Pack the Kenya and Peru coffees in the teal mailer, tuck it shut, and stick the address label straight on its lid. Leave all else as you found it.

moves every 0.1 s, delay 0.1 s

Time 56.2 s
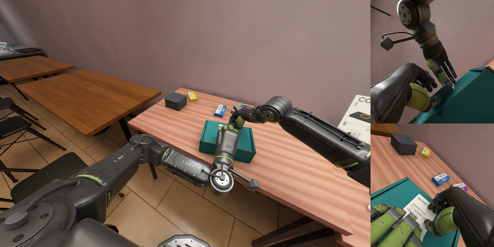C540 R556599357482598505501495600023t515527625i521566626m504565625r487567621l472569609e608566268 L546595343520548586473587458020t517474625i521438625m504440625r487441621l471436610e459593322

Rm500504502 L498495496
Rt499501499 L498496495t496498499
Rt498502499m500505502 L498497495t496496499r500499500
Rm500506502 L498498494t497495499
Rt500501500 L498498494t497494499
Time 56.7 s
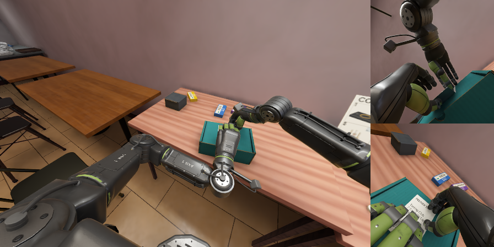C540 R556599357482598505501495600022t515527624i521566626m504563624r488565621l472569609e608566268 L545594342520548586473587458028t516479624i521435626m504436625r487435622l472433609e459592322

Rm499507503 L498498494t497494499
Rm499507503 L498498495t497494499
Rm499507503r500502500 L498498495t497494499
Rm499508503r500503500 L498498495t498494499
L498498494t498494499
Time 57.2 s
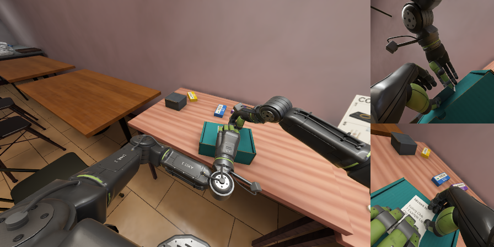C540 R556599357482598505501495600022t515528624i521566626m504564624r488565621l472569609e608566268 L545594340519548586473587458025t515475624i521435626m504436625r487435622l472433609e459593322

Rr500501500
Rm500508504r500499500 Lt501499501
Lt502501501
hold
L499499500
